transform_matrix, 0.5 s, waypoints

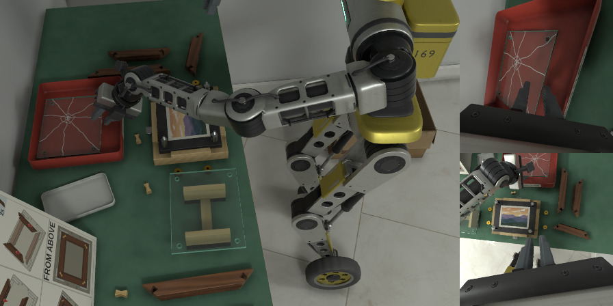R 425 -69 1129, 35 17 -92, 43 -90 0, 13. L 716 80 886, 63 -11 -77, -78 -12 -62, 26. Base. Camera 373 918 1834, 0 -61 -80, -100 0 0
right matrix: 0.833 0.426 0.354 0.425 0.392 -0.905 0.166 -0.069 0.391 0.000 -0.920 1.129; gripper: 0.013
left matrix: 0.024 -0.776 0.631 0.716 -0.987 -0.117 -0.107 0.080 0.157 -0.620 -0.769 0.886; gripper: 0.026
base: 0.000 0.000 0.000

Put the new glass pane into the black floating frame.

left matrix: -0.063 -0.741 0.668 0.679 -0.981 -0.076 -0.177 0.103 0.182 -0.667 -0.722 0.943
